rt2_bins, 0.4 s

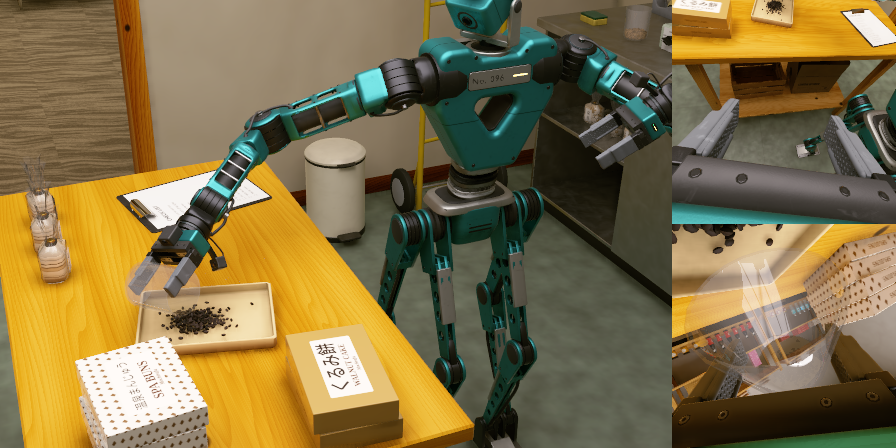R 303 -832 961, 61 -69 -39, 79 54 28, 87. L 432 19 1146, -24 -79 -57, -96 29 0, 94. Camera 1775 -1042 1867, -82 32 -47, 37 93 -1

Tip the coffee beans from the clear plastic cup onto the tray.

0 130 131 129 112 143 136 36 128 128 128 128 128 128 0
